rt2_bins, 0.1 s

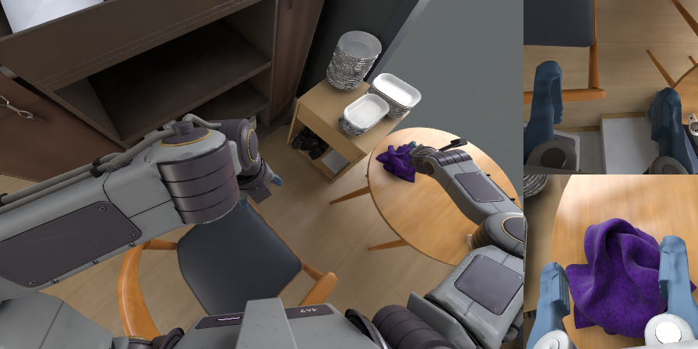R 474 -628 676, 46 -65 -61, -82 -58 0, 72. L 319 -11 887, -7 -21 -97, 45 -88 16, 72. Base. Camera 216 -5 1251, 36 -3 -93, -9 -100 0

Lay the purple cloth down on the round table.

0 125 132 140 128 128 128 0 128 128 128 128 128 128 0 128 128 128
